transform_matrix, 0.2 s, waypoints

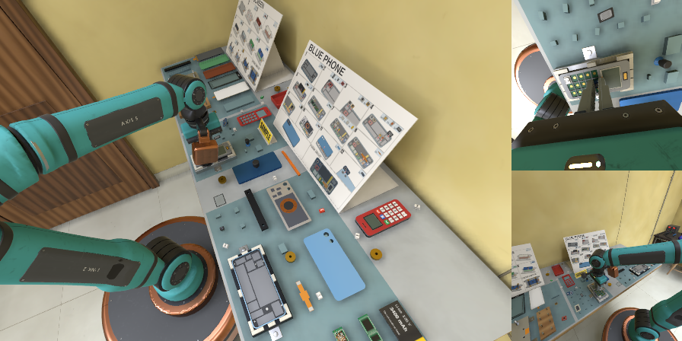R 241 301 47, 0 0 -100, 92 39 0, 8. Camera 496 -282 646, -13 62 -77, 99 2 -15
matrix: -0.392 0.920 0.003 0.241 0.920 0.392 0.002 0.301 0.000 0.004 -1.000 0.047; gripper: 0.008

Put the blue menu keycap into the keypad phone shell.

matrix: -0.391 0.920 0.001 0.240 0.920 0.391 0.003 0.300 0.002 0.002 -1.000 0.043
